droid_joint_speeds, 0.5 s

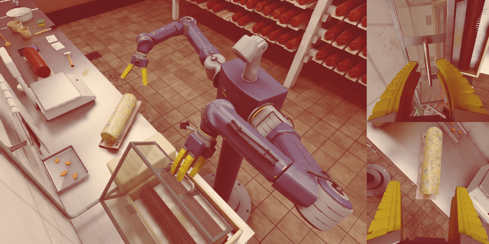R joints 74 101 -69 124 -95 66 -53, 439 -493 199, 50 33 -80, 77 -60 23, 110. L joints 133 55 -96 129 -126 117 -45, 490 294 398, 55 13 -83, -80 -19 -56, 41. Camera 663 657 1102, -29 -60 -74, -90 43 0

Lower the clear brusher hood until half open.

[0.00, 0.00, 0.00, 0.00, 0.00, 0.00, 0.00, 0.00, 0.30, -0.01, 0.06, -0.09, 0.18, 0.24, -0.21, 0.10]
